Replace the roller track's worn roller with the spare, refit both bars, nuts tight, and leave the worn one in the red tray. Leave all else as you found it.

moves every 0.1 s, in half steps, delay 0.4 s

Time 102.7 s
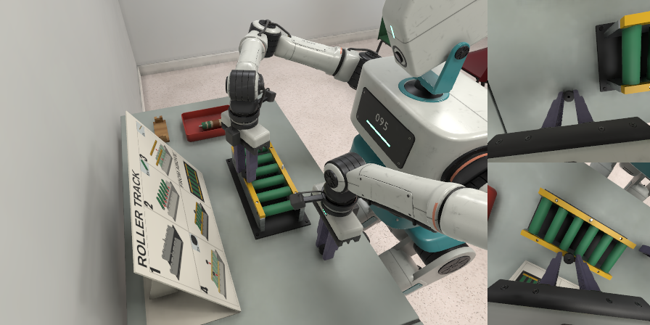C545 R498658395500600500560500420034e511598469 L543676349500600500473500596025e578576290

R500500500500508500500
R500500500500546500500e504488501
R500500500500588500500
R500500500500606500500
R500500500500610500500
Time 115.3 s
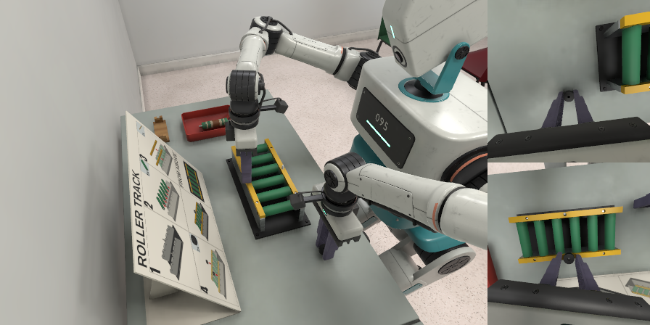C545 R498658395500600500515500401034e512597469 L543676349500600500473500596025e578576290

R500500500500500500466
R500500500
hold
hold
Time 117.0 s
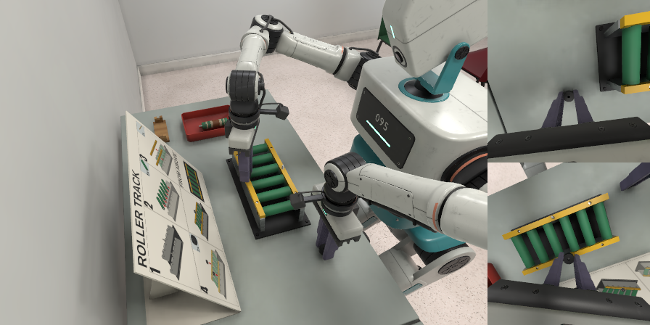C545 R498658395500600499467499405025e513594469 L543676349500600500473500596025e578576290

R500502500502610500500
R500502500500610500500
R500502500500610500500e511476496
R500502500500610500500
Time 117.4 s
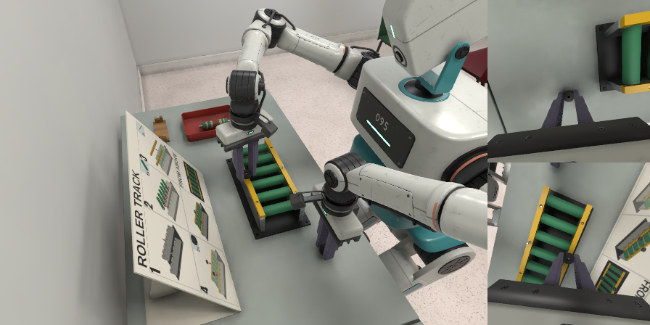C545 R498658395500600500408500461025e514590469 L543676349501600500473500596025e578576290

R500502500500610500500
R500502500500610500500
R500502500500610500500e515472491
R500502500500610500500
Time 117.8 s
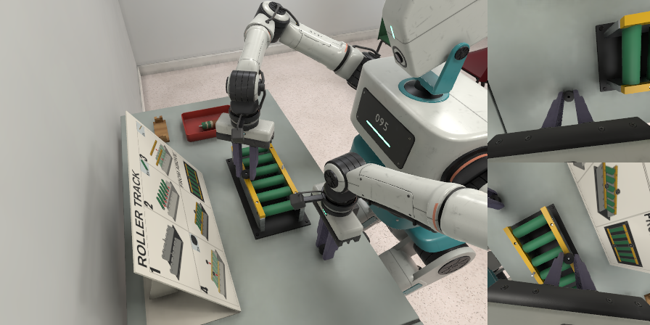C545 R498658395500600500409500542025e516586468 L543676349500600500473500596025e578576290

R500502500500612500500
R500502500500612500500
R500502500500612500500
R500502500500612500500e521470484
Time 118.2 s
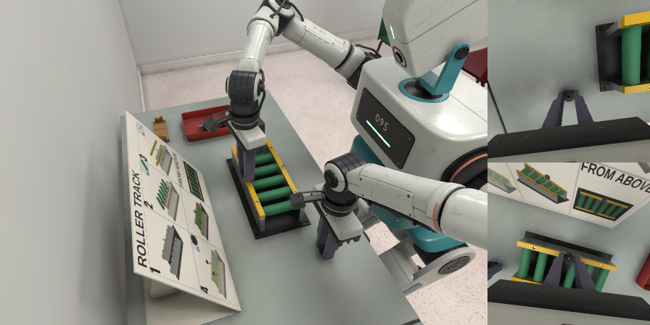C545 R498658395500600500470500595025e519580466 L543676349500600500473500596025e578576290

R500502500500612500500
R500502500500604500500
R498500500500568500500
hold
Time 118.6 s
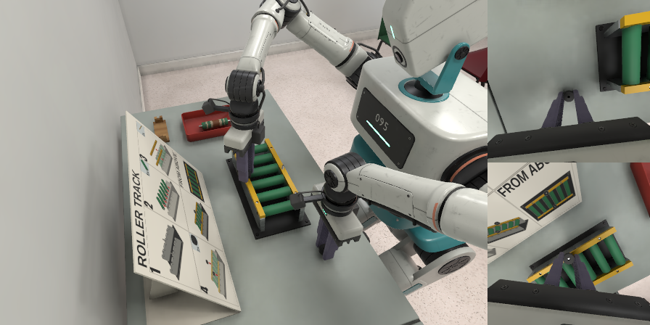C545 R498659395500600500550500586024e522575465 L543676349500600500473500596025e578576290

R500500500
R500500500500504500500
hold
R500500500500502500514
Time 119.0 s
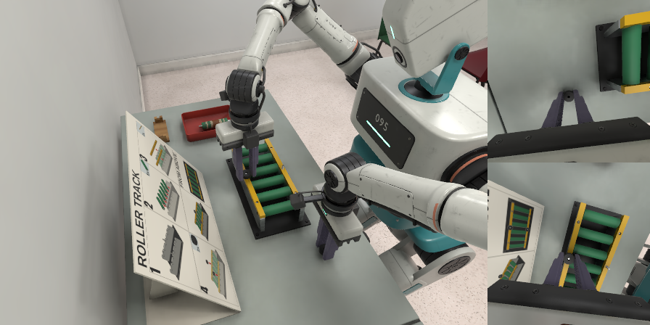C545 R498659395500600500593500536026e526570462 L543676349500600500473500596025e578576290

hold
hold
hold
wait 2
R500496500
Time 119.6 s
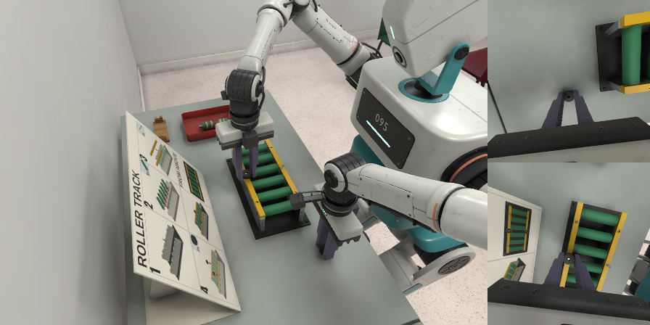C545 R498659395500600500594500534027e527570462 L543676349500600500473500596025e578576290

R500480500
R498458502500500500540 L500496500
R499432516500496500540 L500480502500498500500
R497418539500488500540 L498456509500494500500
R495436572500478500540 L486420535500480500500
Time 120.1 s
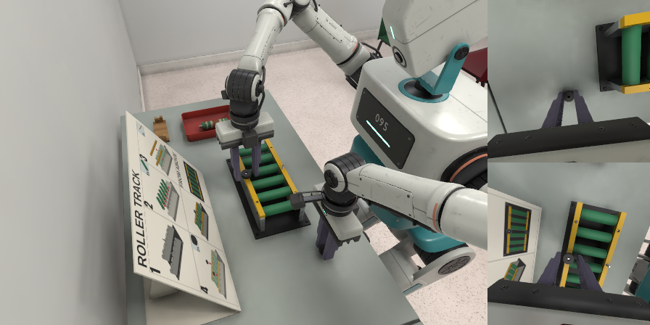C545 R498658395500600500594500533039e527570462 L543676349500600500473500596025e578576290

R492466599502468500540 L475396564500462500500
R489488616502464500533 L464402594500444500500
R491498620500462498500 L458422615500430500500e469436618
R490502622500462498500e513546605 L454456624500424498500e461448633
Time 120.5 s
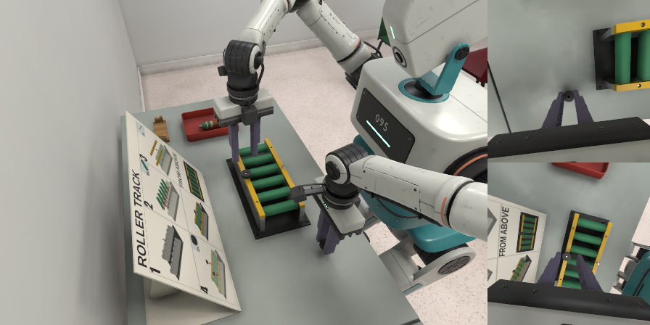C545 R497643401500600499592501539046e530566467 L543669350500600500468500595025e579574290

R490500624502464500500e518552598 L452484627500426500500
R490500622502464502500e528550588 L453498622502426502500
R489500620502462500500e535546579 L456502614502430502500
R491502618502462500500 L465506588502446502500
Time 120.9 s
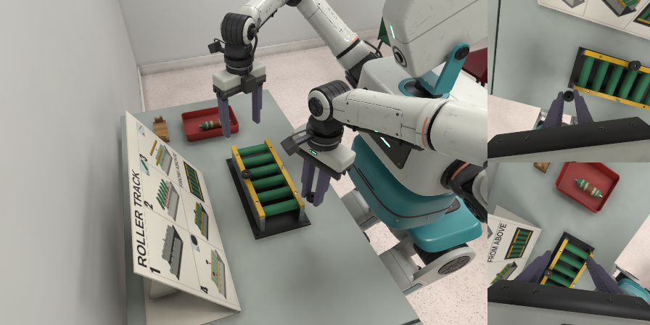C545 R495640427500600499578500563089e534570488 L535650372500600500430500571024e576562308

R491500607502466500500 L476514559502464502500
R494498580502476500500 L487522529502482502500
R495498550504484501500 L495528507
R496500523 L500520498
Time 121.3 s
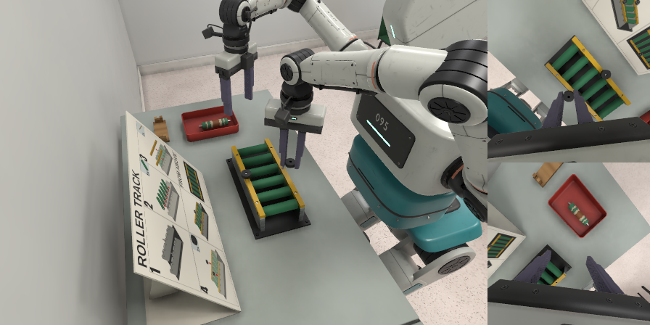C545 R493640453500600499557501582089e540581509 L525649397501600499403501526024e568558337

R497500507502498500500 L500506498500500500500
L500500498
hold
hold
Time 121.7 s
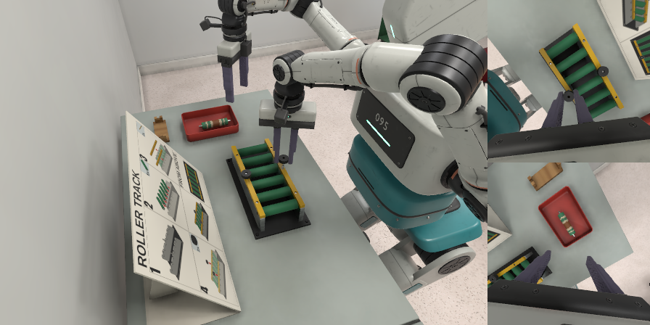C545 R492641469500600500542500591089e545590519 L523654403500600500401500514024e565560346

hold
L500506500
L500512500
L500516500
L500514500
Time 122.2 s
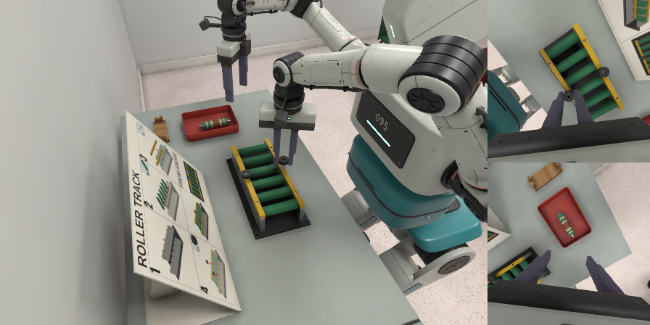C545 R492641469500600500542500591089e545590519 L523654403500600500401500514024e565560346

hold
hold
hold
hold
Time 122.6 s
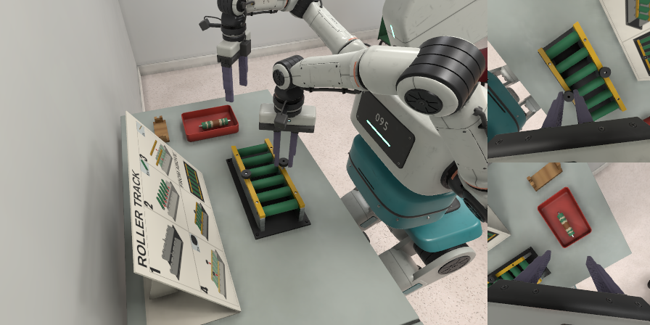C545 R492641469500600500542500591089e545590519 L523656403500600500401500514024e564561346

hold
L500500502
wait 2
L500506502
L500510502500508500500
L502508500500544500500
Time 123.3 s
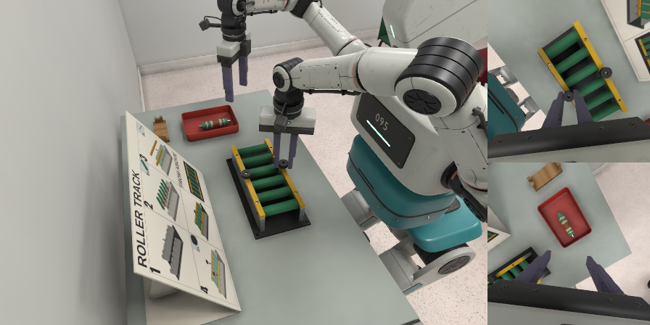C545 R492640469500600500542500591089e545590519 L523657403500600500401500514024e564561347

L502504502500584500500
L502504502500604500500
L502504502502608500500
L502504502502608498500
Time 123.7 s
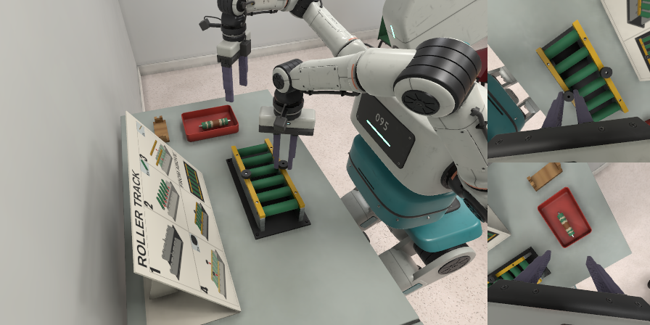C545 R492640469500600500542500591089e545590519 L523658402500600500401500517024e564561347

L502504502500608498500
L502504502502608500500
L502504502502608498500
L502504502500608498500
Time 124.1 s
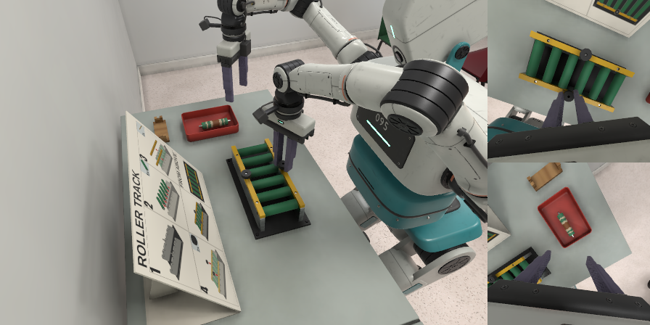C545 R492641469500600500542500591089e545590519 L523658403500600500436500577024e558566340

L502504502500608500500e481530487
L502504502502608500500
L502504502500608498500
L502504500500608498500
